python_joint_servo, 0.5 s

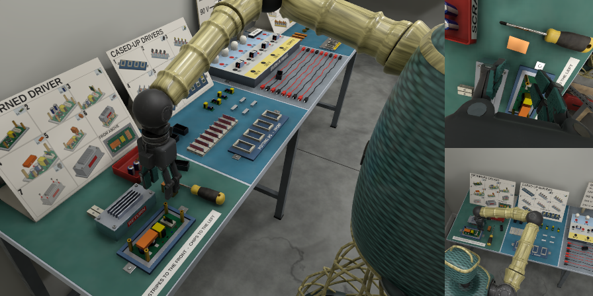R joints 102 12 69 102 -82 -69 -2, 639 153 83, 0 1 -100, -100 3 1, 58. Torso joints 637. Base. Camera 198 647 726, 37 -69 -62, -87 -49 3
arm.servo_j([1.776, 0.213, 1.202, 1.788, -1.428, -1.205, -0.031])
arm.gripper.move(0.058)
torso.move(0.637)
base.move(0.000, 0.000, 0.000)

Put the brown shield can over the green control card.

arm.servo_j([1.764, 0.268, 1.173, 1.796, -1.450, -1.192, -0.074])
